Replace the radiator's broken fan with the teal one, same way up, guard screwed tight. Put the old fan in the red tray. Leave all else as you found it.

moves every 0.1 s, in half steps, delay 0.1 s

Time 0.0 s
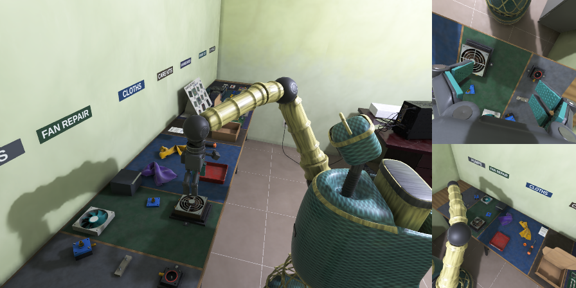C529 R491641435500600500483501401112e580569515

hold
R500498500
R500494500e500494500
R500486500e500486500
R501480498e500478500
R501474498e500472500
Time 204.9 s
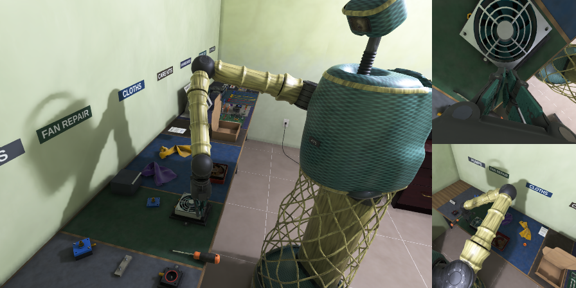C529 R496688451499600500598501521008e491558548

R503510499
R501510498
R500508500
R500506500
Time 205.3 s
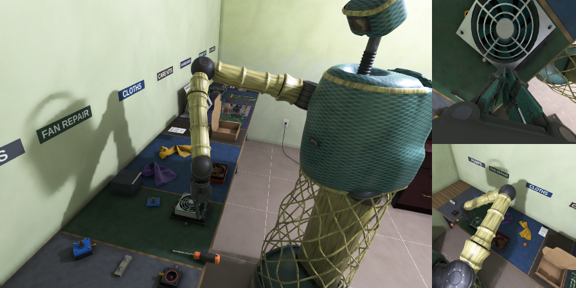C529 R497690451500600500598500521008e491559547

R500504500
R501502498
hold
R500500500
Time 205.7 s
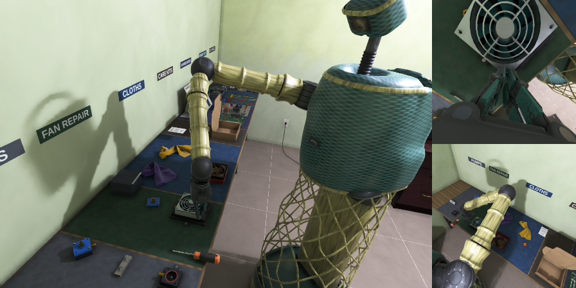C529 R497691451500600500598501521008e491559546

hold
hold
R501500498500500500516
hold
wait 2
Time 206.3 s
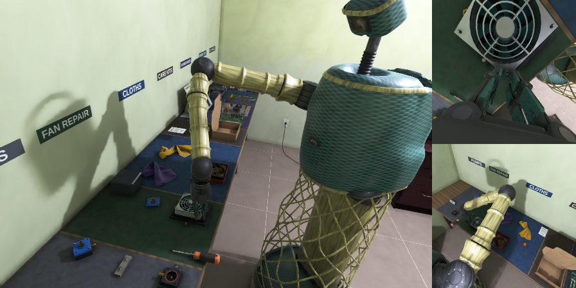C529 R497691451500600500598501521024e491559546

hold
hold
R500474500e503490512
R500450500500500500526e506476520
R500436500e508464520
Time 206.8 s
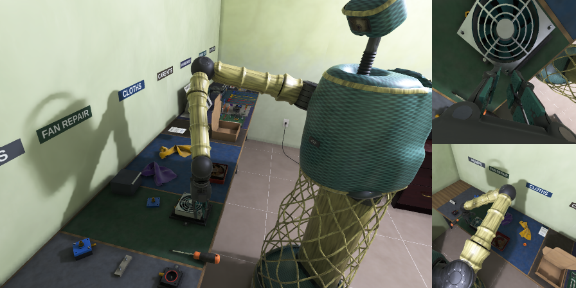C529 R496688451499600500598501521024e491559547

R502442501e508468515
R500462500
hold
hold
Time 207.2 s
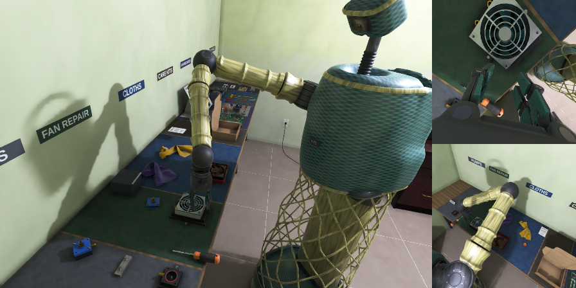C529 R497678451499600500598501521050e492552551

R501500498
hold
hold
hold
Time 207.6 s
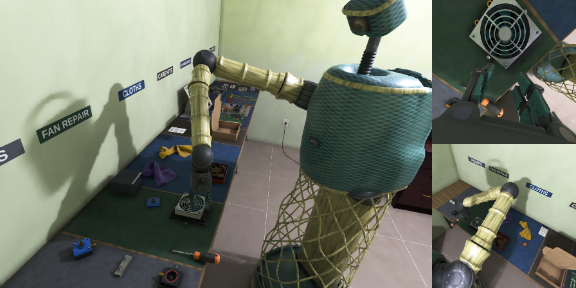C529 R497678451500600500598500521050e492552551

B499500500
B495500504
B486500511
B475500517
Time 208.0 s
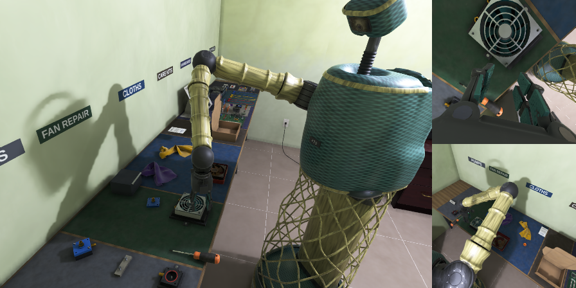C529 R498678449500600500597500523050e493552550

B465500520
B457500525
R504496502 B449499532
B443499538
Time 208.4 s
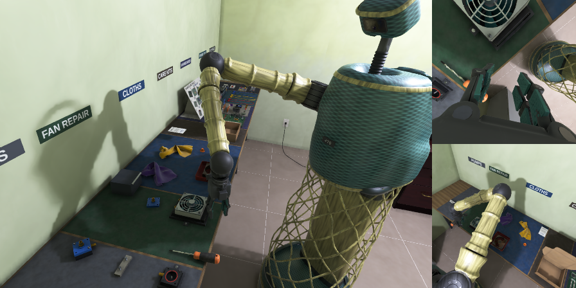C529 R518678441500600500595500532050e501552541

R502500496 B438499543
B434499547
R504498500 B432499551
B432498553
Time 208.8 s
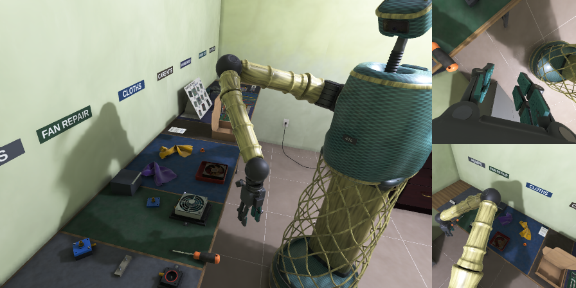C529 R552678434500600500589500545050e520552531

B433498553
B437499550
B442499546
R497500501 B447499545
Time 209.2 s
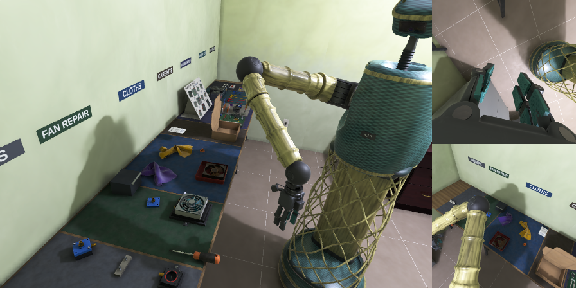C529 R587678432499600500581501558050e541552523

B455499539
B464500530
R496502498 B473500522
B484501515
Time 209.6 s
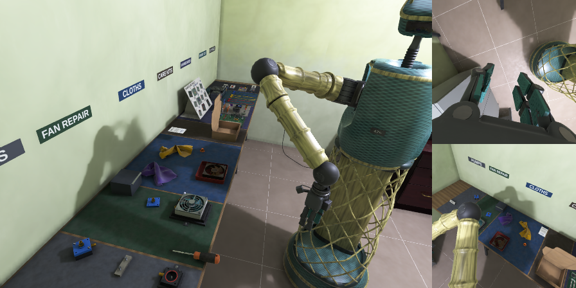C529 R610678433499600500575501566050e556552518

R497500501 B494501507
hold
hold
hold
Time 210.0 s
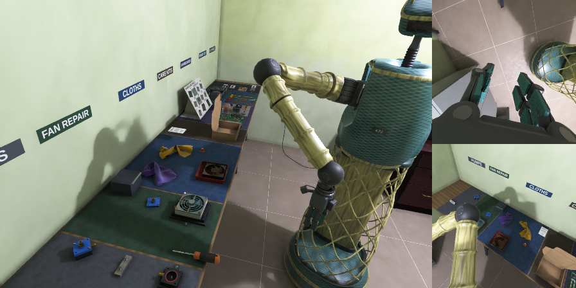C529 R613678434500600500574500568050e560552518

hold
hold
hold
hold
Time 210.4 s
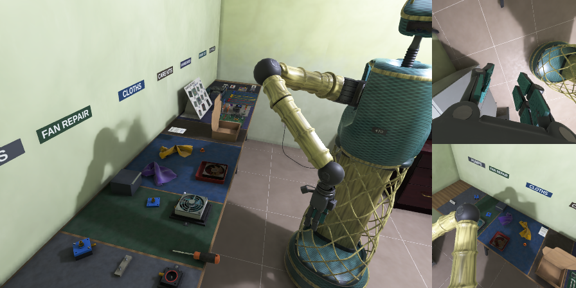C529 R613678434500600500574501568050e560552518

R500500500
hold
R498500499 B500500500
R483500494500496504500
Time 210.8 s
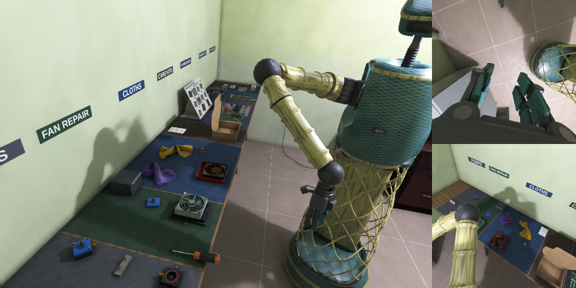C529 R613678434500600500574501568050e560552518

R462498486502492510500
R433498477506486516500e510490485
R407500468507482523500e512492479
R389500462509478527500e516492472
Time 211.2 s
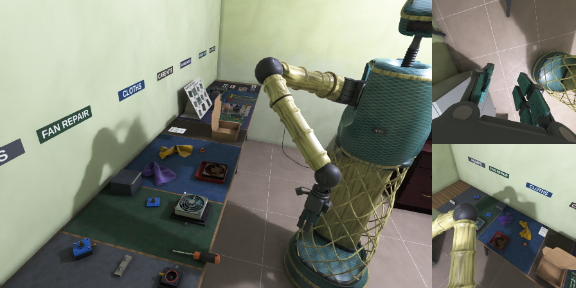C529 R603678430491600502568505573050e561550516

R384498460511476528500e517494468
R384498460512476530500e523492462
R384500460512476530500e524496460
R384498460513476528500e522504459
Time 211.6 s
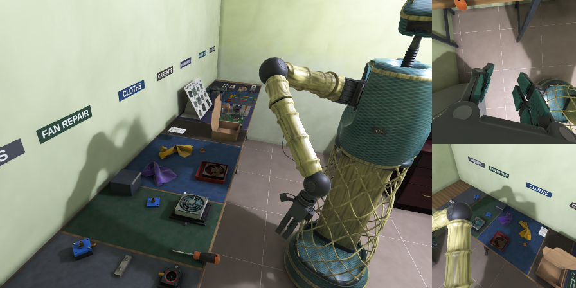C529 R578678421471595506553511584050e564549510

R381498460516478528500e523508458
R381498460517478528500e524514454
R384498460517478528500e527516453
R384498460517480528500e528524451
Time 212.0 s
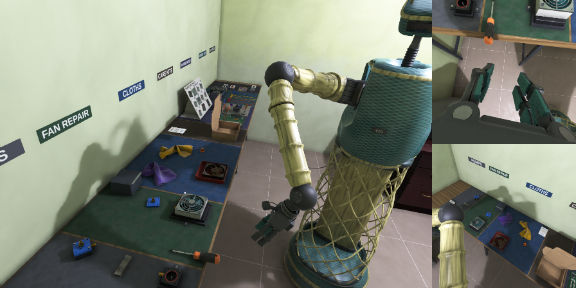C529 R553678412452587510536509593050e569551501

R389502462518480531500e529532450
R403512466519484534500e535542441
R422528473518488540500e544554432
R452552484516492550500e556574421
